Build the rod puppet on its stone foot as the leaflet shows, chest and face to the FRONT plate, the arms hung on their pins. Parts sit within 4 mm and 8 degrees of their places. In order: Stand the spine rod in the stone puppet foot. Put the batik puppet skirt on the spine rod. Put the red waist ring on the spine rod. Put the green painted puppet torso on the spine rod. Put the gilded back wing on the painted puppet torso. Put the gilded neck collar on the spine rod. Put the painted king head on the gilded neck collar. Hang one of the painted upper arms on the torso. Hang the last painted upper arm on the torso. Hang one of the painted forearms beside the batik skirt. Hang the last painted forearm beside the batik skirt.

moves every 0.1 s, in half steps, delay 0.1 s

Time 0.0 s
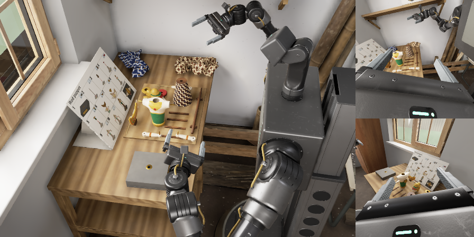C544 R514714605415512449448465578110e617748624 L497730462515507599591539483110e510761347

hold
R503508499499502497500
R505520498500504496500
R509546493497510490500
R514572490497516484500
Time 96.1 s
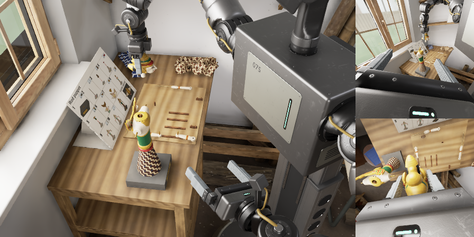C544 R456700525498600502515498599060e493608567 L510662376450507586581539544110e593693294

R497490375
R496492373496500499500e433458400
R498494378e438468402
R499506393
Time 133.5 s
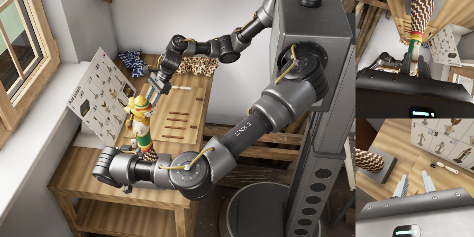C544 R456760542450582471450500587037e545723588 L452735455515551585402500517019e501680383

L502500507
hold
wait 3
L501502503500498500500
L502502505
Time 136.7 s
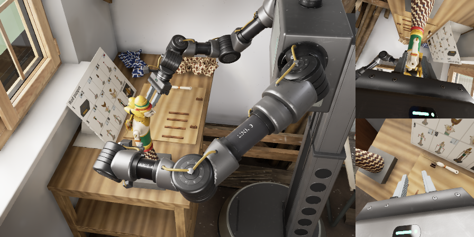C544 R456760542450582471450500586037e545724588 L452731456513552584401500516037e502680381

hold
hold
hold
R500500500498502499500
R499500502493510497500
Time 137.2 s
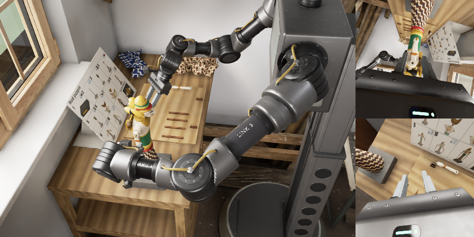C544 R456760542450582471450500587037e545724588 L452730455514552584401500516037e502679381

R500502504485520494500
R502502507477532494500
R502504511469544491500
R502506518460554487500e530520494
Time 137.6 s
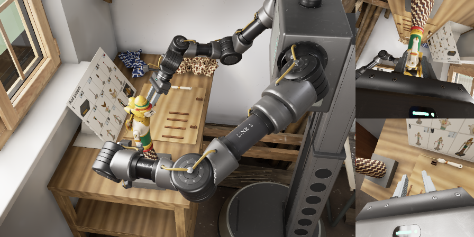C544 R456760543448580469469516594037e548726586 L452730456514552584401500516037e502679381

R502510524452564484500e534522494
R505514534445574482500e542526490
R507518543440582478500e549530484
R512520554436588478500e553530483
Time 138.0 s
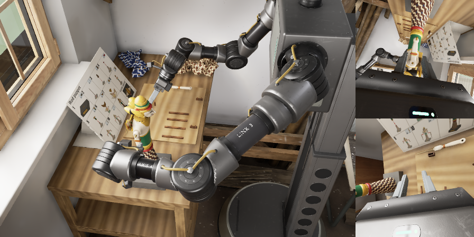C544 R457763550443576468519550584037e556731584 L452730456514552584401500516037e502679381

R518524562432594477500e558530483
R523530575428598475500e565530481
R532536587426602475500e565528479
R540542594428602475500e569526481
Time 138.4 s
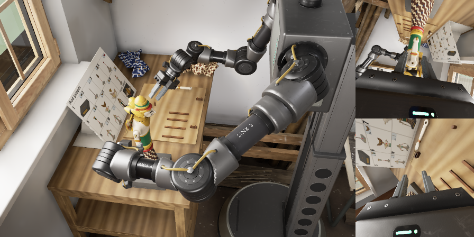C544 R460768562436572471563570533037e565736582 L452730455514552584401500516037e502679381

R552546600427606477500e572524480
R559548605430604481500e572520480
R569550607432602483500e572518480
R574548604437596485500e567514480
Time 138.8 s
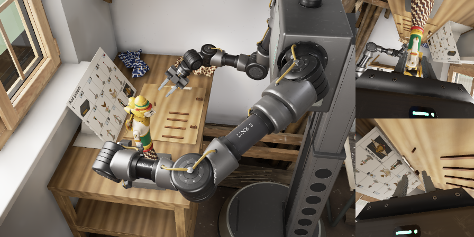C544 R470777582431571484568554450037e579740578 L452730455514552584401500516037e502679381

R580546600445592488500e563512481
R583542597450586492500e561508480
R583538586455578494500e556506482
R577532575463568497500e548502486
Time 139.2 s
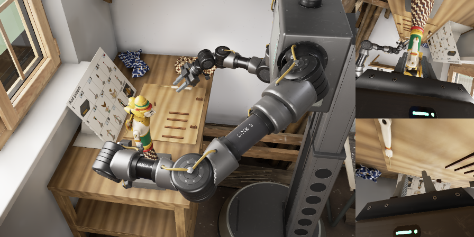C544 R488786604431573500519518403037e594743574 L452730456514552584401500516037e502679381

R566526563471558498500e538502489
R556520551477546498500e531500490
R544516538484534498500e522500493
R528508523489520500500
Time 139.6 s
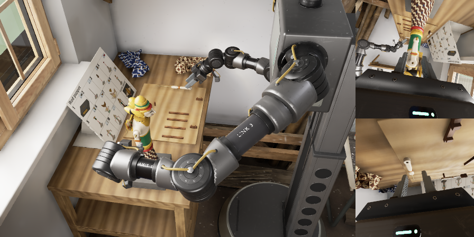C544 R499791614434575509488502401037e600743572 L452730456514552584401500516037e502679381

hold
R503500503500502500500
hold
R500500500
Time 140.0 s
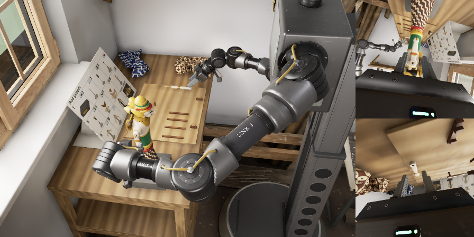C544 R501791616435575511482499402037e601743571 L452730456514552584401500516037e502679381

hold
R498502499
R493508502
R484518503
R475530505
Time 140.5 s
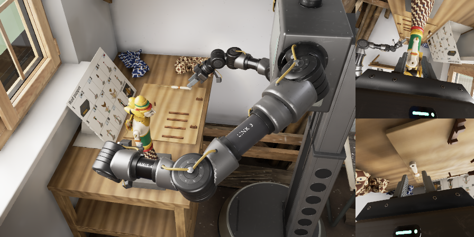C544 R500792616435575511482499402037e601743571 L452730456514552584401500516037e502679381

R470534506
R475528505
R484518503
R493508502
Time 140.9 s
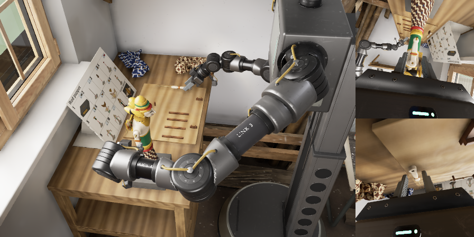C544 R495798617435575511482499402037e596743573 L452730456514552584401500516037e502679381

R498502499
hold
R500500500500500500463
R500500500
hold
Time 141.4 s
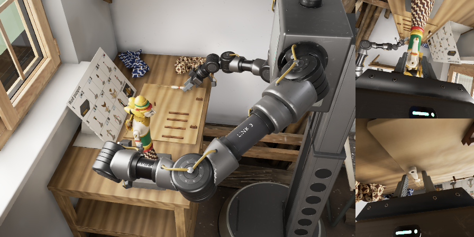C544 R494799617435575511482499402036e595743574 L452730455514552584401500516037e502679381

hold
hold
hold
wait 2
R500492500
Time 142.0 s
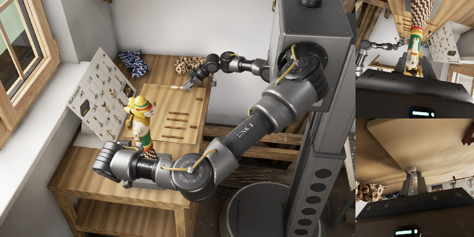C544 R494799617435575511482499402014e595743574 L452730456514552584401500516037e502679381

R500482500
R499464497504498501500
R495448490509492505500
R489432479520482514500
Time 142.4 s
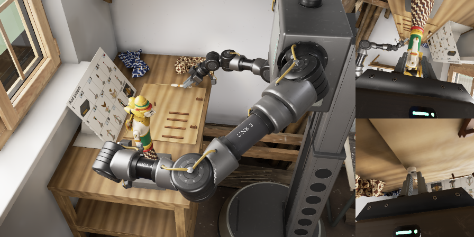C544 R494794617434574512483500402014e596743573 L452730456514552584401500516037e502679381

R482426468532472523500
R476424457546462532500
R471424446554454539500e547498490
R469424439559448543500e542498496
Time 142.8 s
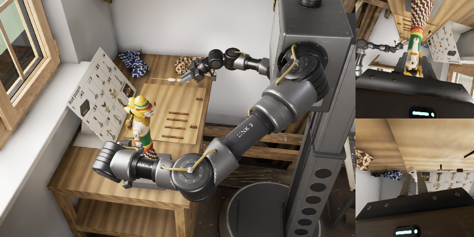C544 R491780610421560513501523403014e603743572 L452730455514552584401500516037e502679381

R471426436561448544500e534496511
R471426434561448544500e526494527
R472426432561448544500e515492540
R474428433559448543500e503492550
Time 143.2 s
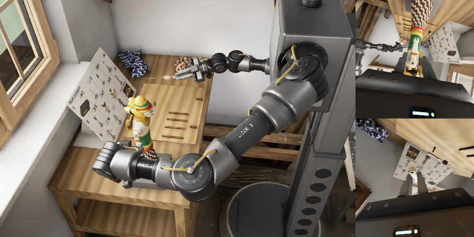C544 R485765597405531500520562424014e610742573 L452730455514552584401500516037e502680381

R477430430559448541500
R478440428559448541500
R475450423559448541500
R474466416559446543500
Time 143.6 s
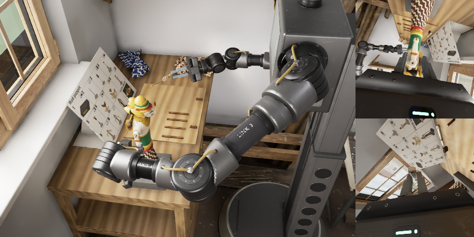C544 R480752583404508473518591464014e609740584 L452730455514552584401500516037e502680381

R475480412559448541500
R475490407561448542500
R475496406561448542500
R477500408560448539500
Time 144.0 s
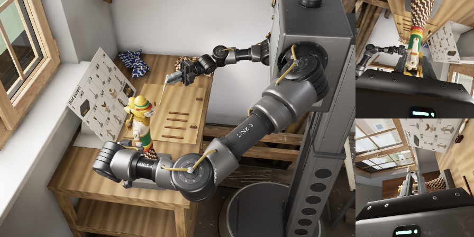C544 R475748565418499442494600506014e596736598 L452730456513552584401500516037e502680381

R476502410560448539500
R475502412560448539500
R476504410562448540500
R475504412562448540500e374446511
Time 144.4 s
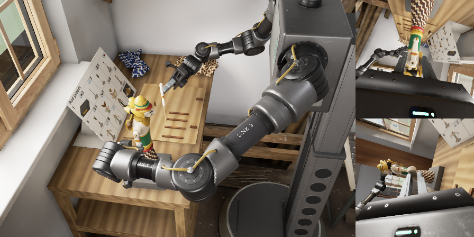C544 R471749547442507419459584536014e576729607 L452730456513552584401500516037e502680381

R475506412562448540500
R474506414561448542500
R477508419562448540500 L500500500
R475506418562448540500
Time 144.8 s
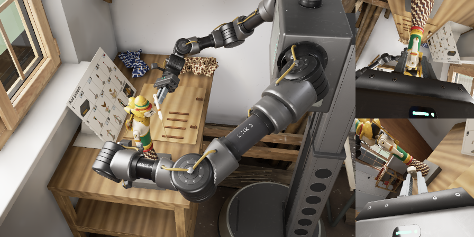C544 R466750529468530410425550543014e551718608 L452730456513552584401500516037e502680381

R475506423560450539500
R477506430554454537500
R479506441548460533500
R484504458536472524500
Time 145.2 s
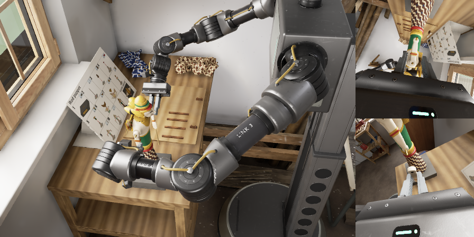C544 R462752514485557419404512527014e529704599 L452731456514552584401500516037e502680381

R490502475522482515500
R496500488511492506500
hold
R500500500500500500500
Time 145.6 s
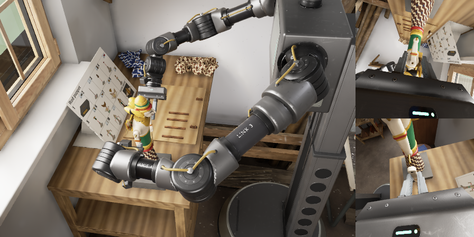C544 R460752510488567427401500517014e521696591 L452730456514552584401500516037e502680381

hold
hold
R501498496
R502498494498500499500
R501498492
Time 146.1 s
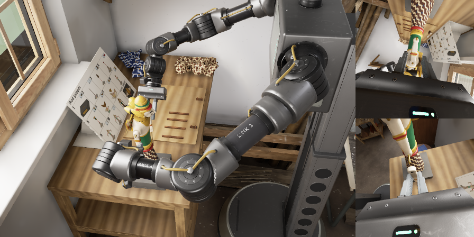C544 R460752509488567427401500516014e521696591 L452730456514552584401500516037e502680381

R501500492
R500500489
R499500485
R498498482
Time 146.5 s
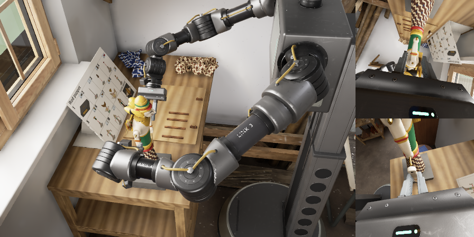C544 R460752508488566426401501516014e521697590 L452730456514552584401500516037e502680381

R499498480
R498500482499498502500
R498500482
R499500487500498500500
